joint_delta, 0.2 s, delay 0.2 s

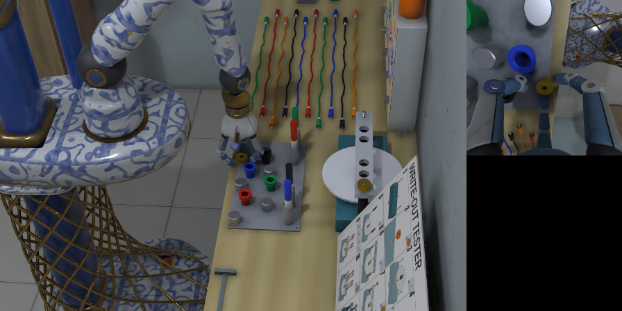R joints 3 35 8 138 -34 9 -111, 356 28 17, 0 0 -100, -86 51 0, 44, tips 0 -30 147, 26 15 146, -26 15 146. Torso joints 574. Base. Camera 544 -1331 1302, -11 72 -68, 99 8 -7

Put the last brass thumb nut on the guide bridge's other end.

R499501499500499499500490t500506500i496498500m504498500
